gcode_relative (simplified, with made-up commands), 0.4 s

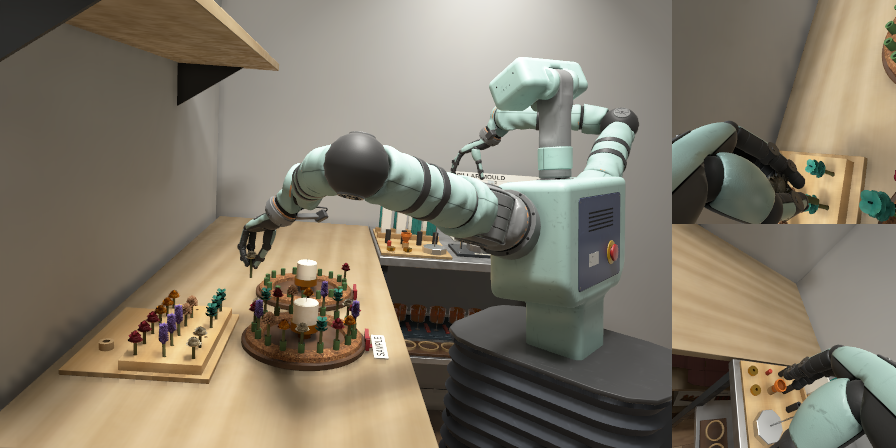R 456 -363 310, 0 0 -100, 100 0 0, 81, tips 13 -10 103, 18 89 104, 3 90 105. L 467 422 151, 4 18 -98, -99 -15 -7, 2, tips 13 -32 104, 20 -46 105, 5 -46 105. Base. Camera -383 1085 454, 67 -71 -20, -72 -69 7

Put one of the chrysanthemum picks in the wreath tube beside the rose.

T1 G91 G1 X0.2 Y-0.4 Z-0.2
T2 G91 G1 X20.7 Y-93.8 Z0.6 A0.1 B0.2 C3.8 S0.4
T2 M100 (middle) 0.3 1.0 -0.5
